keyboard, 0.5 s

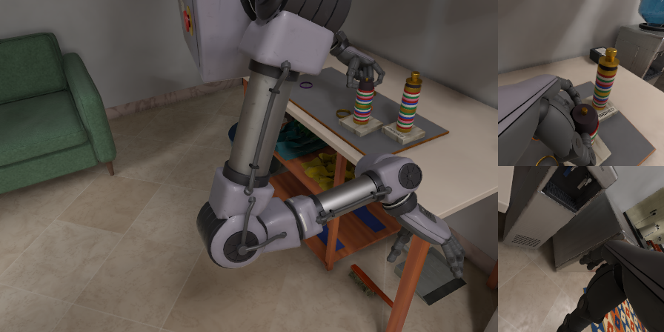R 330 664 553, -2 97 -24, 98 -3 -21, 96, tips 15 -12 123, 26 105 124, 5 106 125, -16 106 122, -40 102 103. L 335 559 1132, 11 82 -56, -96 -7 -27, 27, tips 16 -17 108, 23 -74 109, 5 -44 67, -12 -41 60, -27 -39 54. Base. Camera 1363, -2 59 80, 100 4 0

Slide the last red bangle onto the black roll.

L> a6 w15 thumb -1 4 0 index 0 -3 1
